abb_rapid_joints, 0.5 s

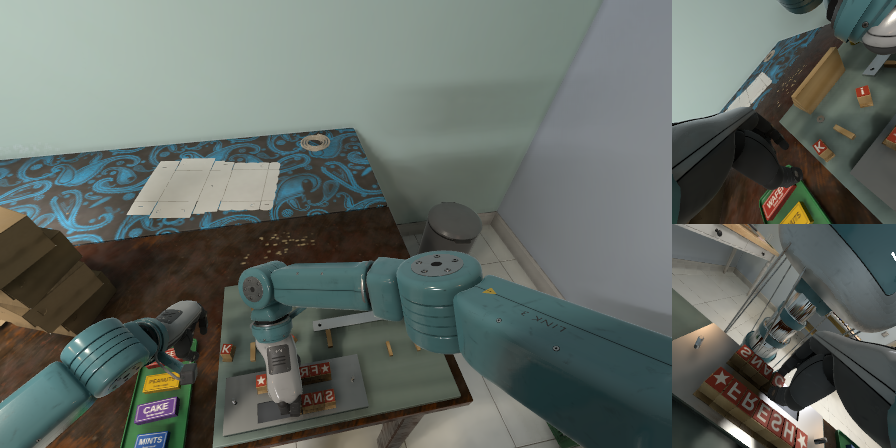R joints 62 -8 -97 48 104 -91 -124, 304 31 803, -13 0 -99, -99 0 13, 9, tips 15 30 124, 16 62 125, 6 45 63. L joints 19 42 -43 116 17 -65 41, 426 196 839, 0 0 -100, -98 21 0, 20, tips 15 -23 125, 16 -71 125, 6 -43 74. Torso joints 362. Base. Camera 129 -15 1420, 69 -12 -72, -18 -98 0
T_ROB_R: MoveAbsJ [62.0,-8.3,-97.1,48.0,104.4,-91.2,-124.2], vmax, fine, tool0;
T_ROB_R: g_MoveTo 8.5;
T_ROB_R: Set_thumb [15.3,29.6,124.0];
T_ROB_R: Set_index [16.0,61.6,125.5];
T_ROB_R: Set_middle [6.2,44.6,62.6];
T_ROB_L: MoveAbsJ [18.9,42.3,-43.1,115.6,16.8,-64.7,40.7], vmax, fine, tool0;
T_ROB_L: g_MoveTo 19.6;
T_ROB_L: Set_thumb [15.0,-22.6,124.7];
T_ROB_L: Set_index [15.7,-71.1,125.5];
T_ROB_L: Set_middle [6.4,-43.4,74.4];
Set_torso [362.2];
Set_base [0.0,0.0,0.0];

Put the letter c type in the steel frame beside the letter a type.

T_ROB_R: MoveAbsJ [61.4,-3.9,-95.7,59.6,96.9,-87.2,-116.9], vmax, fine, tool0;
T_ROB_R: g_MoveTo 0.0;
T_ROB_R: Set_thumb [16.0,38.9,121.7];
T_ROB_R: Set_index [17.3,51.7,122.6];
T_ROB_R: Set_middle [6.1,44.6,62.5];
T_ROB_L: MoveAbsJ [19.0,42.2,-43.1,115.5,16.8,-64.7,40.6], vmax, fine, tool0;
T_ROB_L: Set_thumb [15.1,-22.7,124.7];
T_ROB_L: Set_index [15.6,-71.0,125.4];
T_ROB_L: Set_middle [6.4,-43.5,74.6];
Set_base [-0.2,0.0,0.0];
